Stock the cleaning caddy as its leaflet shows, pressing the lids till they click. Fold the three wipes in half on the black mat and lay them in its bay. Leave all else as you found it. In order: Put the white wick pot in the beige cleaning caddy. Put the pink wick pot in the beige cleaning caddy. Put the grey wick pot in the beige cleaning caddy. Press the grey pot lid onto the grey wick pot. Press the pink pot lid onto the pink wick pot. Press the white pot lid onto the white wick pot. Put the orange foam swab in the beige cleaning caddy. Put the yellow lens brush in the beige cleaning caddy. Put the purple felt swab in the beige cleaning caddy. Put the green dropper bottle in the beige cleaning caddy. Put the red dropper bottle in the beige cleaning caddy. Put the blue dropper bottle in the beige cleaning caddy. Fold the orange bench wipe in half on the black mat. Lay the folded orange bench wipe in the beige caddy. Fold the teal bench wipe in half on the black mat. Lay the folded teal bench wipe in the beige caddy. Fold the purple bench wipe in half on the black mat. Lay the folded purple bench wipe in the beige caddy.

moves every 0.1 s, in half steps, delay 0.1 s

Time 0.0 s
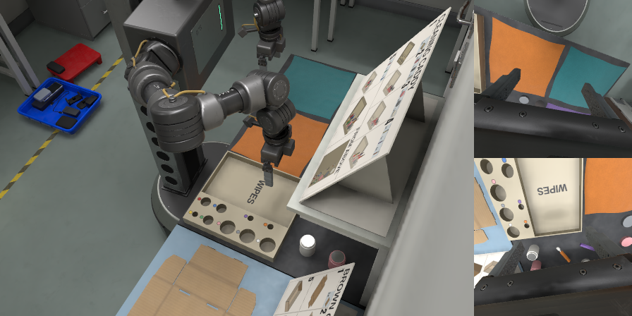C554 R505770435500600500538500592110e453686406 L504767532500600500538500593110e546680574

hold
R500500500500498500500
R500502498498494500500e501492504
R499504496498488498500e499490504
R497506494495482497497
R497508493493476497500
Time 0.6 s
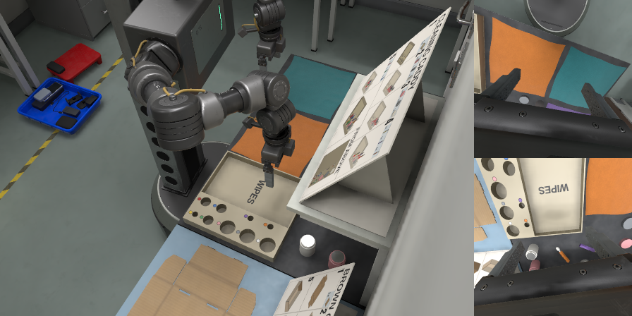C554 R505771435500600499534501594110e453685407 L504767532500600500538500593110e546680573

R496512489493470497500
R496512489491466498500
R496512489491466498496
R496512489491464498500
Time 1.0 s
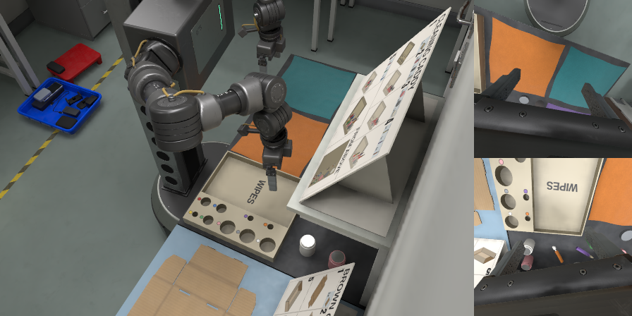C554 R504773433503600494515505599107e453685406 L504767532500600500538500593110e546680573

R496512489491464496500
R496510489491464496500
R496510489491464498497e491502496
R498512488491464498500e491502496
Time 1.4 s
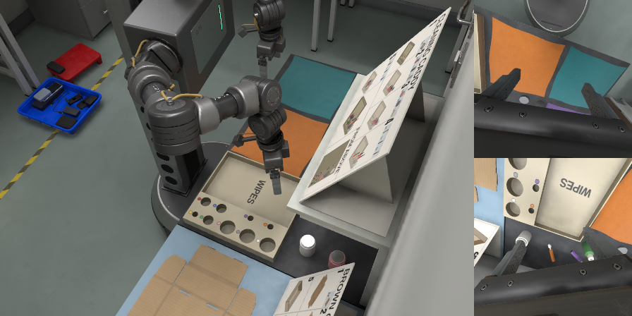C554 R503775430508599489489511599103e451687405 L504767532500600500538500593110e546680573

R498512490491464496500e489504494
R496510491491464496500
R496510489491464498497
R496512489491464498500
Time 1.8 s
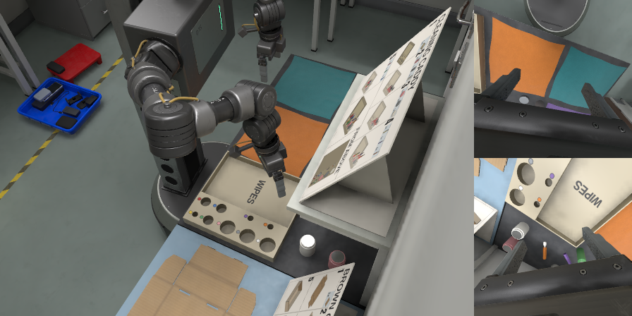C554 R503778428513598486464518592100e449688403 L504767532500600500538500593110e546680573

R498512490491464496500
R498512490491464496500
R496510491491464498496
R496510491491466498500
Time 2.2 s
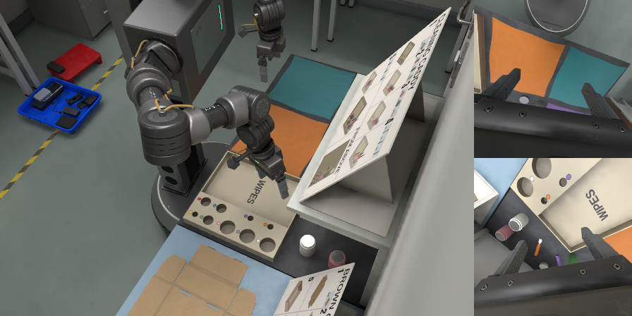C554 R502780426519597484443524578097e446691401 L504767532500600500538500593110e546680573

R496512491491464496500
R496512491493464495500
R496512491493466497500e473514489
R498510490493470497500
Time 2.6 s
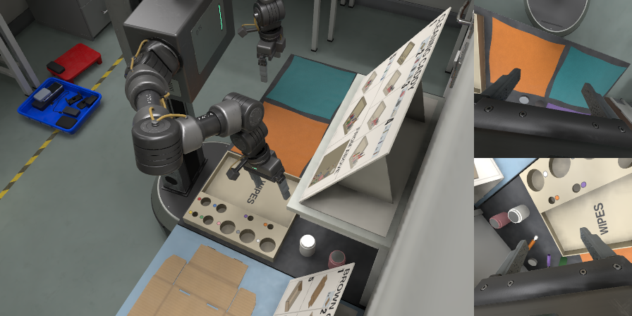C554 R501783424526595484425530559093e441695398 L504767532500600500538500593110e546680573

R498508492493474497497
R497506496496480499500
R497504496496488499500
R500502498498494498500
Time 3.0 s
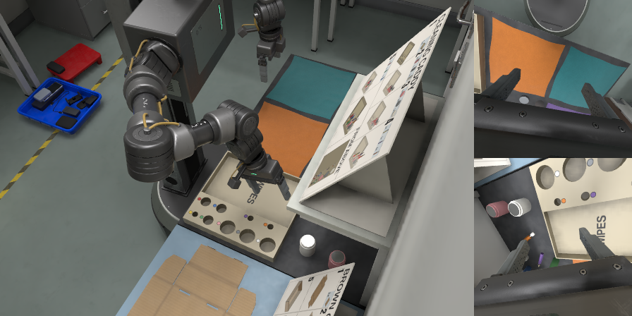C554 R501784422530594486416533543090e437697396 L504767532500600500538500593110e546680573

hold
hold
R502500498498496500500
R501502496496492501500
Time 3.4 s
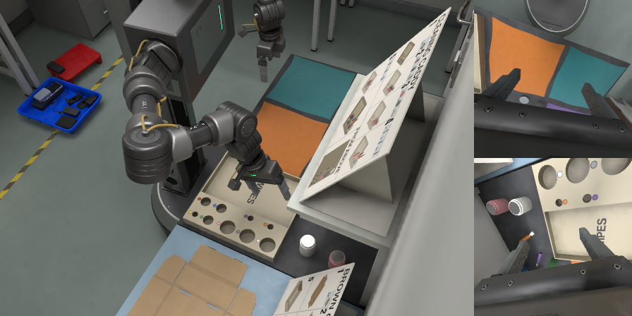C554 R501785422531594485415534540090e436698396 L504767532500600500538500593110e546680573

R503504493492486502500
R506504491490482502497
R508504486486476503500
R509504484484472503497
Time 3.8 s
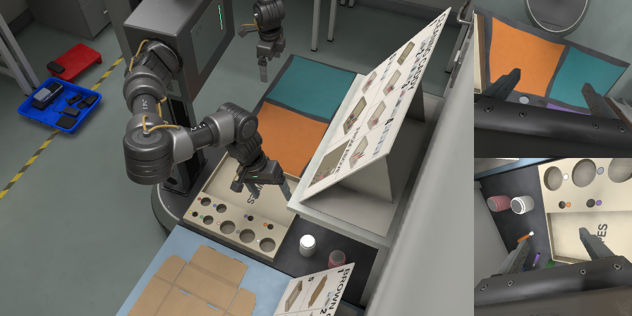C554 R502785421532593484412535531088e436699396 L504767532500600500538500593110e546680573

R509504482482470503500
R509504482482468503500
R509506484482468503500
R511506484482468503497e501520496
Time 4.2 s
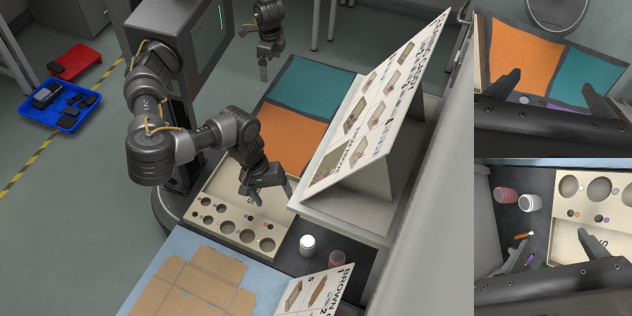C554 R503786417533592480407535507085e437700396 L504767532500600500538500593110e546680573

R511506484482468503500
R509504484482468503500
R509504484482468503500
R509504484482468503496
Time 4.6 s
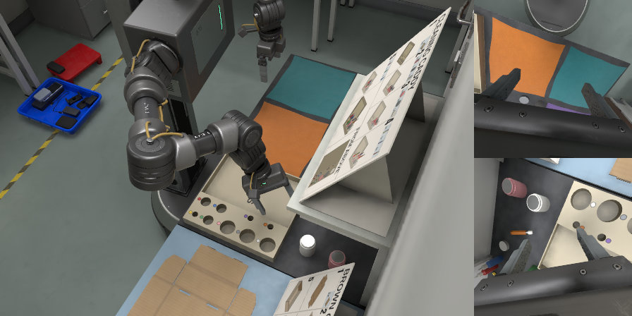C554 R506788414536590476407532481082e437703395 L504767532500600500538500593110e546680573

R509504484482468503500
R511504484482468501500
R511506484482468501500
R509506484482468503497
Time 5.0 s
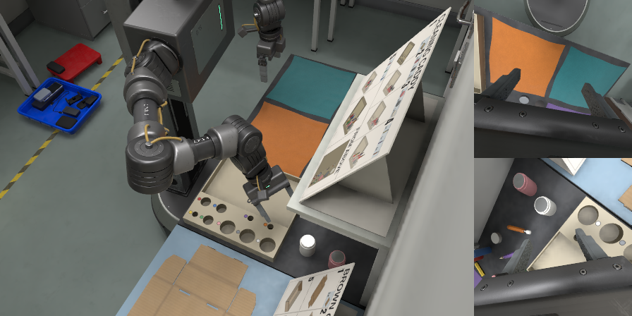C554 R508789410540588474414526457078e435705394 L504767532500600500538500593110e546680573

R509504486482468503500
R511504486482468503500
R511504484482468503500e487508496
R511506484482466503497e485506497
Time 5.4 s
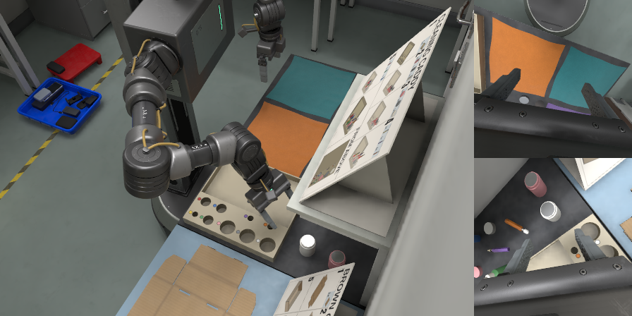C554 R510790407544586472425517436075e433708393 L504767532500600500538500593110e546680574

R509506484482468503500e485508497
R509504486484470503500e483520495
R508504488486474503500
R506504491488478502500
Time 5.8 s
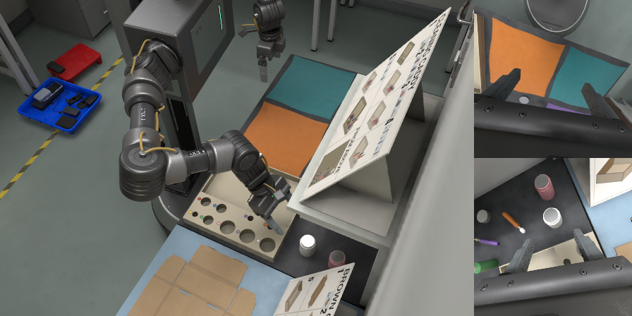C554 R512791404548583472442506419072e430710392 L504767532500600500538500592110e546680574

R505502493492486500500
R503500495494490499497
R502500498498496500497
hold
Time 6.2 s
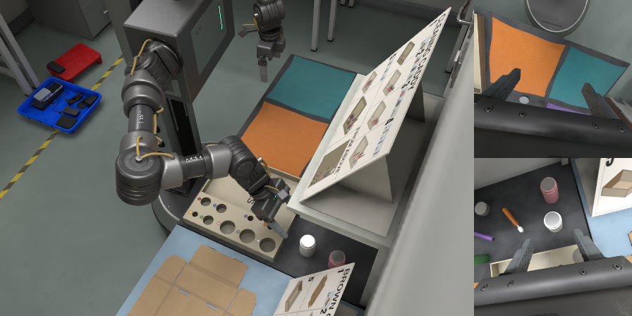C554 R513791402551582473452500412072e428712392 L504767532500600500538500593110e545680574

R500500500500500500500
hold
hold
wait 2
R506508499
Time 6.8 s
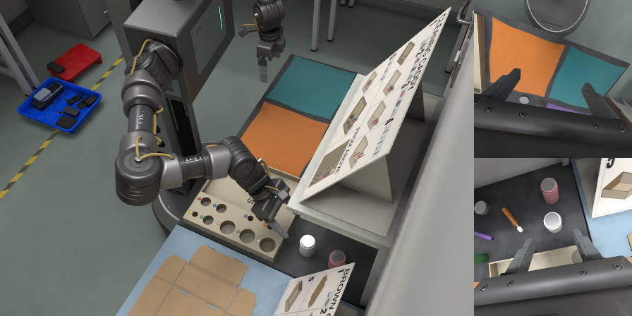C554 R513791402551582473452500412069e428712392 L504767532500600500538500593110e546680574

R513516493500500500497
R522528488
R528538484
R535548481
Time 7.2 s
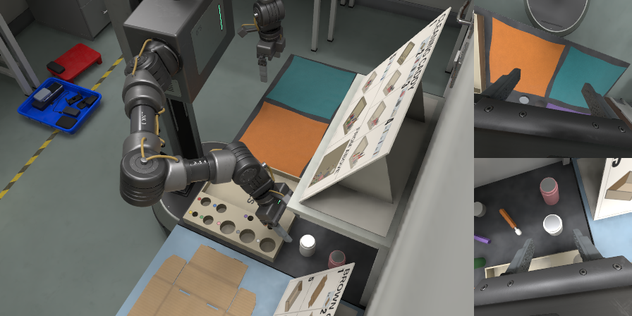C554 R516796400550582473452500412069e430714392 L504767532500600500538500593110e546680574

R539554478
R535550481
R528542486500500500497
R520530490e525512503
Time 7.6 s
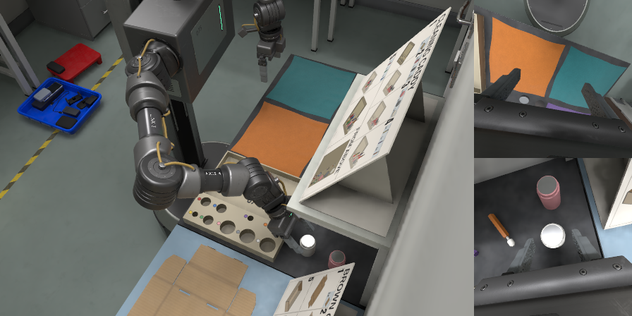C554 R524806396550582473452500412063e437719393 L504767532500600500538500593110e545680574

R513520493e515508503
R506510497e510504500
Re504502499
hold
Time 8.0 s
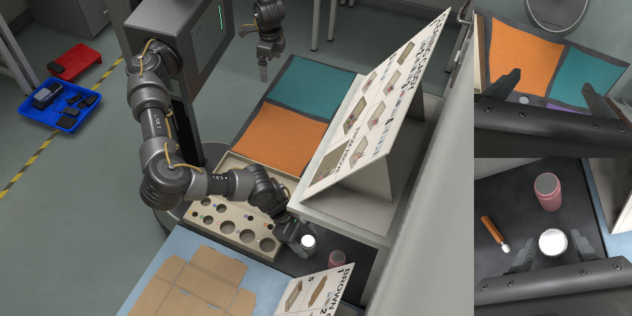C554 R526810395550582473452500412063e441721393 L504767532500600500538500592110e546680573

hold
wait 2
R500500500500500500496
hold
R500500500500500500496
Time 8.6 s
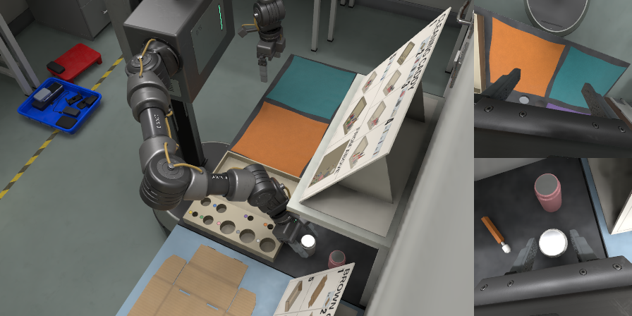C554 R526810395550582473452500412059e441721393 L504767532500600500538500593110e546680573

hold
R500500500500500500496
hold
R500498500500500500496
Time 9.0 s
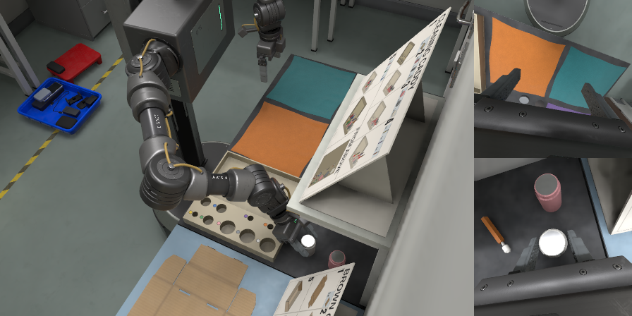C554 R526810395550582473452500412051e441721393 L504767532500600500538500593110e546680573

hold
R500498500500500500496
R500500502
R500500502500500500496
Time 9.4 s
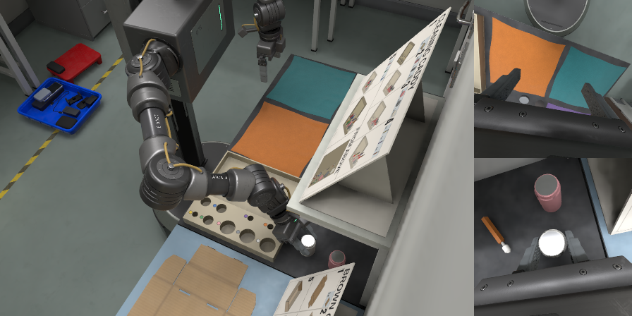C554 R526810395550582473452500412044e441721393 L504767532500600500538500593110e546680573

hold
R500500500500500500496
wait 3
R500490500
R500480500
R500462500
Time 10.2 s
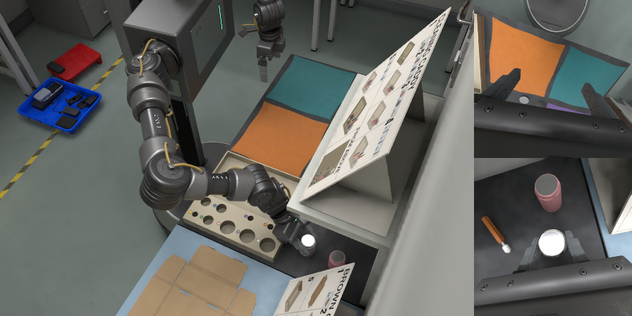C554 R526809395550582473452500412043e441720393 L504767532500600500538500593110e546680573

R494452501
R478448502
R456454502
R433470501
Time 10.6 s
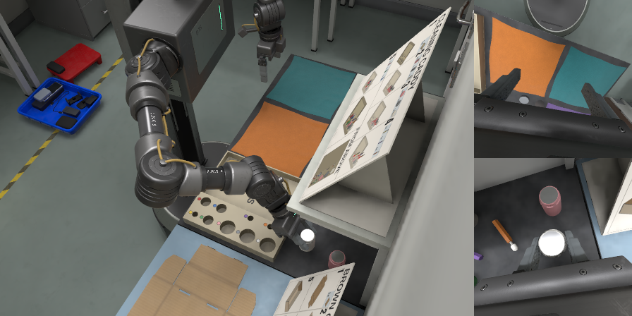C554 R524801395550582473452500412043e437717393 L504767532500600500538500593110e546680573

R421488503e421502493
R417498504e416506496
R421500503
R433502503
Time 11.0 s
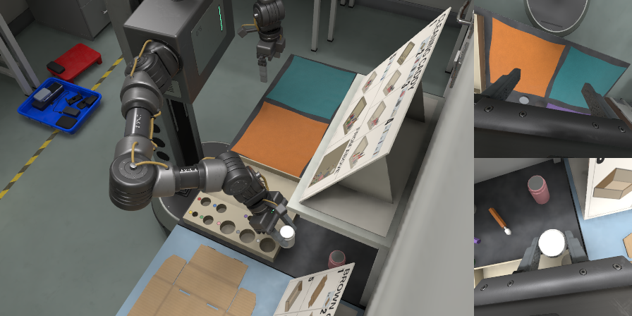C554 R509797395550582473452500412043e421716391 L504767532500600500538500592110e545680574

R447508502
R470514502
R488518500
R500512500
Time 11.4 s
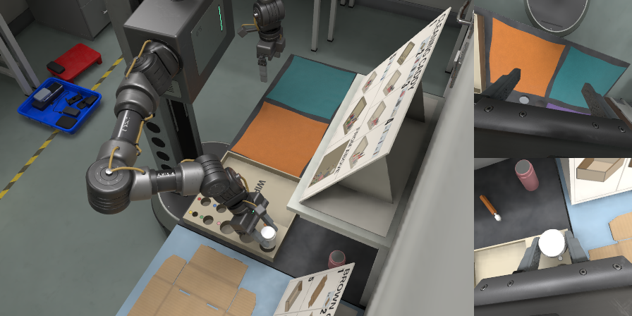C554 R498798396550582473452500412043e409720391 L504767532500600500538500593110e545680574

hold
R500500500
hold
hold
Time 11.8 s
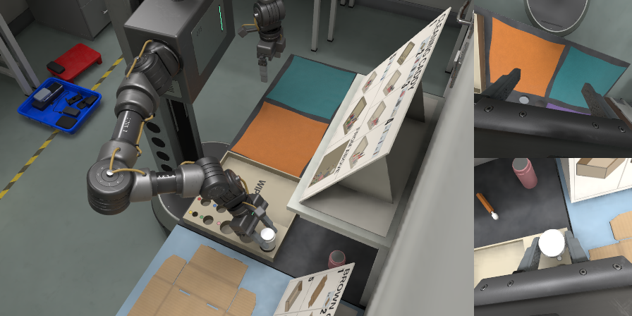C554 R498800396550582473452500412043e409721391 L504767532500600500538500593110e545680574

R500504500
R498510500
R498512500
R498512500
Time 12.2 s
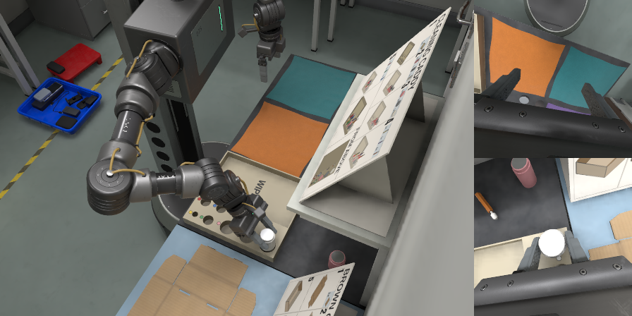C554 R498801396550582473452500412043e409721391 L504767532500600500538500593110e545680574

R500512502
R500514502
R500518500
R500518500
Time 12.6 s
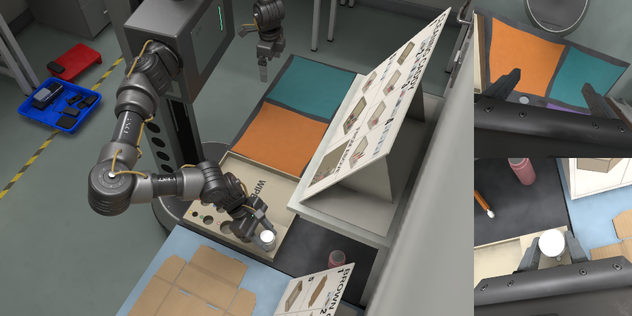C554 R498804396550582473452500412043e410722391 L504767532500600500538500593110e545680574

R500518500
R498516500
hold
hold
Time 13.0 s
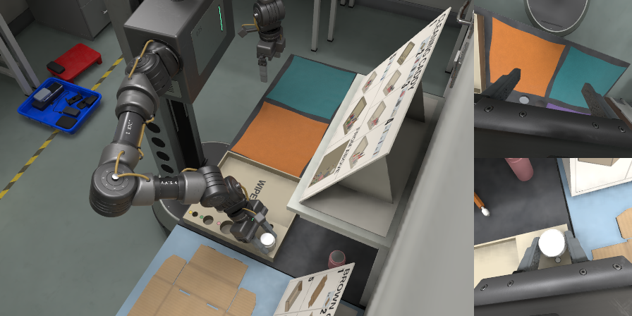C554 R498807396550582473452500412043e410723391 L504767532500600500538500593110e545680574

hold
R500500502500500500519
hold
hold
hold
